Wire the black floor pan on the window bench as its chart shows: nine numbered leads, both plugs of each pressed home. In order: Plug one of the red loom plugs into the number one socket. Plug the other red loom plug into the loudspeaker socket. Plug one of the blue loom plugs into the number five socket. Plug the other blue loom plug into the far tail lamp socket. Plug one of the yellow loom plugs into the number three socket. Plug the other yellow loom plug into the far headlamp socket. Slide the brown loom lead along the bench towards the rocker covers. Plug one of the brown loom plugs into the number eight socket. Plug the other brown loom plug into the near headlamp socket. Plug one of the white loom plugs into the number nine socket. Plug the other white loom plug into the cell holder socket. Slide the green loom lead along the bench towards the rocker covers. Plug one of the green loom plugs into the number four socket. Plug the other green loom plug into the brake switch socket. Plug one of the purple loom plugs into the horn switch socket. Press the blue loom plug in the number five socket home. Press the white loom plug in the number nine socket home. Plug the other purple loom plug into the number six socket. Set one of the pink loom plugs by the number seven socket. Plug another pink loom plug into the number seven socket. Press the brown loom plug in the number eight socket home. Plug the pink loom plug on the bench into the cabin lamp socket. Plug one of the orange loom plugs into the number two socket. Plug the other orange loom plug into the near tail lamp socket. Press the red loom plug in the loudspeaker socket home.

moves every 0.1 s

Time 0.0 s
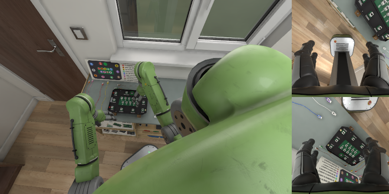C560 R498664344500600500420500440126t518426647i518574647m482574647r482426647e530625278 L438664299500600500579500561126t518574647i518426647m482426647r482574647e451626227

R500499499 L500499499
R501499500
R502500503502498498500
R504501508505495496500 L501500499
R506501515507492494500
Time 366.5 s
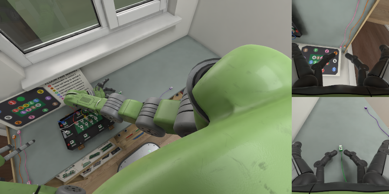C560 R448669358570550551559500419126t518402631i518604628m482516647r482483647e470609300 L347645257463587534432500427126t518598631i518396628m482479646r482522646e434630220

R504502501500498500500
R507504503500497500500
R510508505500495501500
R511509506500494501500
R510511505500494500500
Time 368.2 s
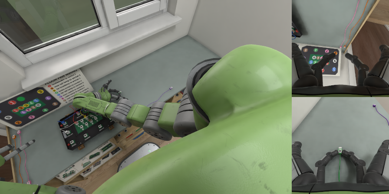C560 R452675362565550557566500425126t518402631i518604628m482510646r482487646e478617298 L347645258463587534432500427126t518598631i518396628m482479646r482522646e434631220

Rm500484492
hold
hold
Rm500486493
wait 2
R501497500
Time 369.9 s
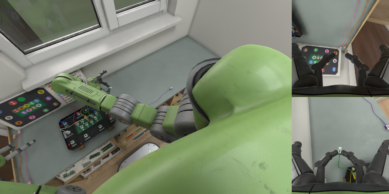C560 R443650354554574542535526410126t518402631i518604628m482509645r482486646e480605297 L347646257463587534432500427126t518598631i518396628m482479646r482522646e434632220

R490492478502518522500
R492496476502518522500
R492499474502518522500
R493501471502517522500
R494502469502517522500
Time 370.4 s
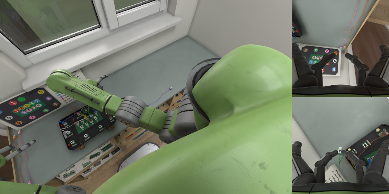C560 R437649339529590531489536407126t518402631i518604628m482509645r482486646e491604291 L347646257464587534432500427126t518598631i518396628m482479646r482522646e434632220

R496503467502517522500
R497504465502517522500
R498504463502517522500
R499504461502517522500
R501504459502517522500e535518481
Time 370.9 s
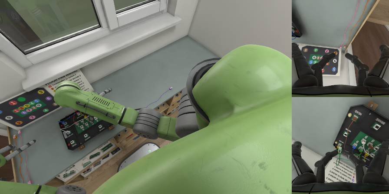C560 R434651322504595530453529417126t518402631i518604628m482509645r482486646e504609283 L347646258464587534432500427126t518598631i518396628m482479646r482522646e433632220

R502504457502517522500e536520482 Le498502501
R503503456501516522500
R503501456501516521500
R503502461501514518500
R503503468501511515500
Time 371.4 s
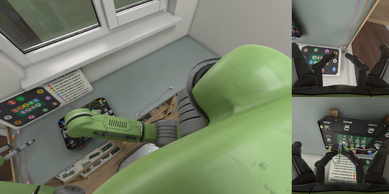C560 R434650301478591536424507435126t518402631i518604628m482509645r482486646e522615276 L346644258464587534432500427126t518598631i518396628m482479646r482522646e433631221

R502503479501507510500
R502503488501504505500
R501501494500501502500
hold
hold
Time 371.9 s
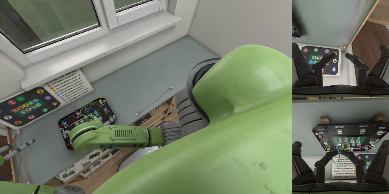C560 R434652294472588539420500441126t518402631i518604628m482509645r482486646e527616275 L346644258463587534432500427126t518598631i518396628m482479646r482522646e433631221

hold
hold
R501503500501501499500
R501507499501502498500
R500513499501504496500
R500517499502504495500
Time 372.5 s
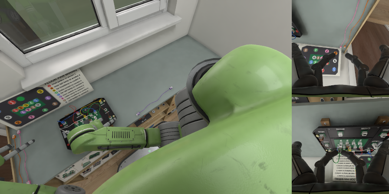C560 R434655294477588541417504444126t518402631i518604628m482509645r482486646e524616275 L346644258463587534432500427126t518598631i518396628m482479646r482522646e433631221

R500521499502503496500
R501522499
R501520499500501500500
R502517499
R502512500
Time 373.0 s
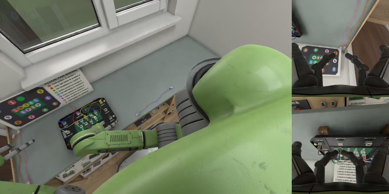C560 R434666294481588543416508446126t518402631i518604628m482509645r482486646e523619274 L346644258463587534432500427126t518598631i518396628m482479646r482522646e433631221

R501507500
hold
hold
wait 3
R501501500
R502502500
